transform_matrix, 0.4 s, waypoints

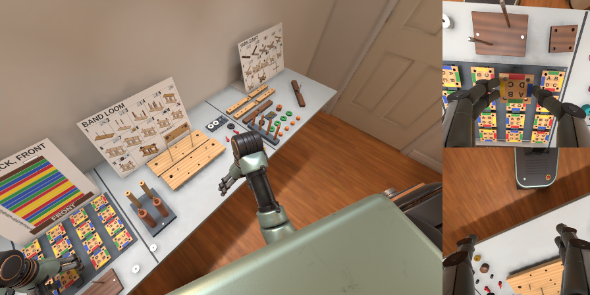R 393 -216 135, 0 0 -100, 0 100 0, 126, tips 0 -75 146, 12 74 147, -12 74 147. L 337 399 77, 0 0 -100, -38 93 0, 50, tips 0 34 146, 12 -34 146, -12 -34 146. Base. Camera 121 -27 787, 56 -23 -80, -38 -92 0
right matrix: -1.000 0.000 -0.002 0.393 0.000 1.000 0.000 -0.216 0.002 0.000 -1.000 0.135; gripper: 0.126; thumb: 0.000 -0.075 0.146; index: 0.012 0.074 0.147; middle: -0.012 0.074 0.147
left matrix: -0.925 -0.379 0.002 0.337 -0.379 0.925 0.002 0.399 -0.003 0.001 -1.000 0.077; gripper: 0.050; thumb: 0.000 0.034 0.146; index: 0.012 -0.034 0.146; middle: -0.012 -0.034 0.146
base: 0.000 0.000 0.000

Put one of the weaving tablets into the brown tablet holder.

left matrix: -0.925 -0.380 -0.002 0.308 -0.380 0.925 -0.001 0.356 0.002 -0.001 -1.000 0.118; gripper: 0.036; thumb: 0.000 0.029 0.144; index: 0.012 -0.030 0.146; middle: -0.012 -0.030 0.146
